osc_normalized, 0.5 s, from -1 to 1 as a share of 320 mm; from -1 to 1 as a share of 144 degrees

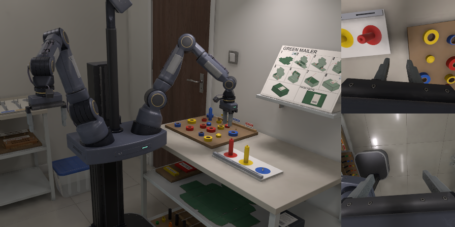R 282 -429 326, 0 0 -100, 0 -100 0, 110. L 282 529 155, 0 0 -100, -98 21 0, 38. Base. Camera 1526 -768 754, -77 56 -30, 59 81 1

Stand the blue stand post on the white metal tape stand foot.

[-0.001, 0.001, 0.000, 0.000, 0.000, 0.000, -1.00, -0.321, 0.195, -0.015, 0.001, 0.000, 0.366, 0.31, 0.000, 0.000, 0.000]
